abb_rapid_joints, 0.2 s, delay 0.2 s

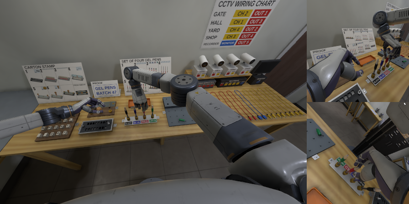R joints 82 -8 -99 35 109 -111 -150, 542 6 138, 0 0 -100, -96 -27 0, 17, tips 15 31 125, 24 62 125, 6 63 125, -10 40 66, -21 39 59. L joints 94 71 -127 100 21 23 100, 533 249 175, 3 -73 -68, -92 24 -30, 10, tips 15 -29 124, 15 -64 125, 7 -44 74, -10 -40 66, -21 -39 60. Torso joints 725. Base. Head -7 49. Camera 128 -9 654, 66 -8 -75, -12 -99 0
T_ROB_R: MoveAbsJ [81.7,-8.4,-98.9,35.3,109.5,-111.5,-150.0], vmax, fine, tool0;
T_ROB_R: g_MoveTo 17.1;
T_ROB_R: Set_thumb [14.7,30.8,124.6];
T_ROB_R: Set_index [23.8,62.3,125.0];
T_ROB_R: Set_middle [5.9,63.4,125.4];
T_ROB_R: Set_ring [-9.9,39.8,65.7];
T_ROB_R: Set_little [-21.2,39.0,59.3];
T_ROB_L: MoveAbsJ [94.2,71.1,-127.4,99.9,21.2,22.8,99.5], vmax, fine, tool0;
T_ROB_L: g_MoveTo 10.0;
T_ROB_L: Set_thumb [15.2,-29.0,124.0];
T_ROB_L: Set_index [15.4,-64.3,124.9];
T_ROB_L: Set_middle [6.5,-43.7,74.1];
T_ROB_L: Set_ring [-9.9,-40.1,66.0];
T_ROB_L: Set_little [-21.0,-39.0,59.5];
Set_torso [725.4];
Set_base [0.0,0.0,0.0];
Set_head [-6.9,48.7];

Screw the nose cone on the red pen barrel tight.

T_ROB_R: MoveAbsJ [81.7,-8.3,-98.9,35.4,109.4,-111.4,-150.0], vmax, fine, tool0;
T_ROB_R: g_MoveTo 6.0;
T_ROB_R: Set_thumb [14.7,36.8,124.6];
T_ROB_R: Set_index [23.8,58.3,125.0];
T_ROB_R: Set_middle [5.9,58.4,125.4];
T_ROB_R: Set_ring [-10.0,39.8,65.9];
T_ROB_R: Set_little [-20.8,39.1,59.3];
T_ROB_L: g_MoveTo 10.2;
T_ROB_L: Set_thumb [15.2,-28.5,124.0];
T_ROB_L: Set_index [15.3,-64.4,124.8];
T_ROB_L: Set_middle [6.4,-43.6,73.4];
T_ROB_L: Set_little [-20.7,-39.0,59.6];
Set_base [0.0,-0.1,0.0];
